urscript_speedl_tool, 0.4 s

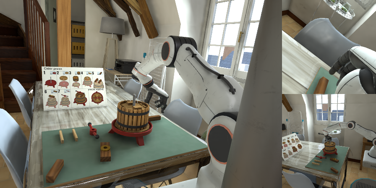R 121 391 1105, 1 100 0, 87 -1 50, 68, tips 21 5 177, 21 127 179, 9 62 105, -14 57 94, -30 56 84. Base. Camera 463, 2 25 97, 100 -9 0

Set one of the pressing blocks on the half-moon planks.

speedl(in_tool([0.002, 0.000, 0.060, 0.01, 0.01, 0.01]), a=5)
rq_move(127)
set_thumb([0.000, 0.000, 0.000])
set_index([0.000, 0.000, 0.000])
set_middle([0.000, 0.000, 0.000])
set_ring([0.000, 0.000, 0.000])
set_little([0.000, 0.000, 0.000])
set_base([0.000, 0.000, 0.000])
